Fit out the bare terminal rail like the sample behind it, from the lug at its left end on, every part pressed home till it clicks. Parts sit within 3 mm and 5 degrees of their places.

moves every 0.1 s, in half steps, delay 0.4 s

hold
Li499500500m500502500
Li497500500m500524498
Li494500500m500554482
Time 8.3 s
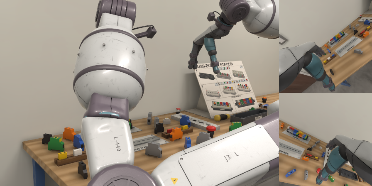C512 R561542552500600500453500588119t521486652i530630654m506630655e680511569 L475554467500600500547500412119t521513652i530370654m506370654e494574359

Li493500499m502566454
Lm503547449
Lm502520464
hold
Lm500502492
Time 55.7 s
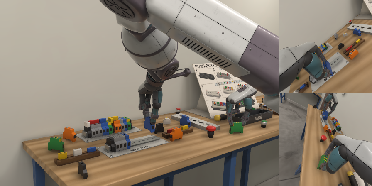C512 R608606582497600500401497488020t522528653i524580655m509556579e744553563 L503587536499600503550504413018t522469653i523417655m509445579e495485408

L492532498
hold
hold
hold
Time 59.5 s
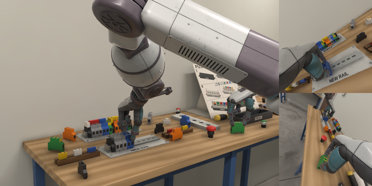C512 R608605581497600501401497488020t522528653i524580655m509556579e744553563 L490604536494600502563505422018t520469653i523416655m509444578e492493416

L500490500t501490498i501510498m500501503
L500492500
Lt501487498i502511498
Li502513497
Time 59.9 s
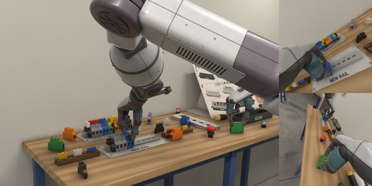C512 R608606582497600500401497488020t522528653i524580655m509556579e745553563 L490603536495600502562504422019t521470653i523417654m509444581e492492415

Lt501486497i502514497m500499499
L500490500t501485497
L501480502t501484496i502516496m500499498
L505476504
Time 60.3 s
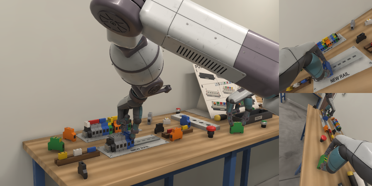C512 R608606582497600500401497488020t522528653i524580655m509556579e744553563 L490602536495600502562505422018t521469653i523416655m509446583e492492414

L509482506t501483496i503518495m500500498
L506490505
L502496503
hold
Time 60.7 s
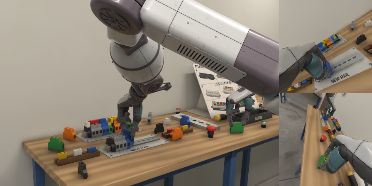C512 R608606582497600500401497488020t522528653i524580655m509556579e744553563 L490599536495600502562505422018t521469653i523416655m509444581e493490413

hold
L495514496
L491526494498502501500
L492528496
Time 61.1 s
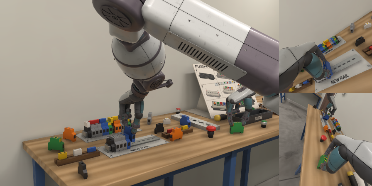C512 R608606582497600500401497488020t522528653i524580655m509556579e744553563 L491598537495600502562505422018t520469653i523417655m509444580e493489414

L497524499500500500500
L500530500t501482496m500500499
L500536500
L499546498
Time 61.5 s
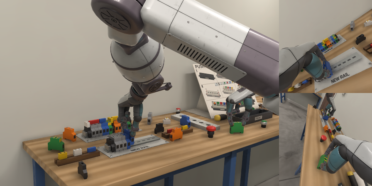C512 R607606582497600500401497488020t522528653i524580655m509556579e744553563 L490602536495600501561504421018t521469653i523417655m509444580e492491414

L496560498
L496564498
L494562499
L494544499t504484497i503517496
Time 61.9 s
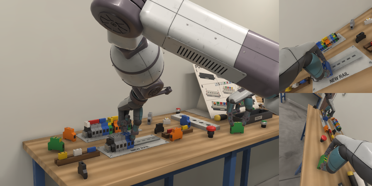C512 R608605582497600501401497488020t522528653i524580655m509556579e744553563 L490604536494600502562505422018t520469653i523417654m509444579e492493416

Rt501519496 L493524497t503488498i502512498m500500501
L496506498t503491498i501510498m500500502e503494493
L497494499
L497492499t501488498i501511498m500500502
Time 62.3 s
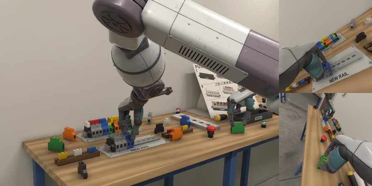C512 R608606581497600501401497488020t522528653i524580655m509556579e744553563 L490604536494600502562505422018t519469653i523417654m509445579e492493416

L500494500
Lt501486498i502513497
L500498500i502515496
Lt501489498i502511497
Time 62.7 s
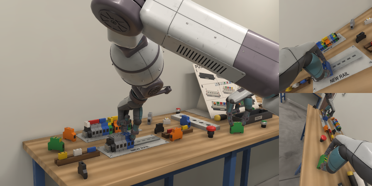C512 R608606582497600500401497488020t522528653i524580655m509556579e745553563 L490603536495600501562504421019t521470653i523417655m509445581e492491415

L500502500t500496499i500504499
Lt500500499i500499500
L500504500i500499500
Lt500501500i500499500
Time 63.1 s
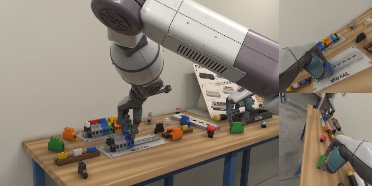C512 R608606582497600500401497488020t522528653i524580655m509556579e745553563 L490603536495600501562504421019t521470653i523417655m509445582e492491415

Li500499500
L498498501t500503500i500497500
L498496501t500506500i499493500m500501503
L500494500t500505500i499494500m500501506
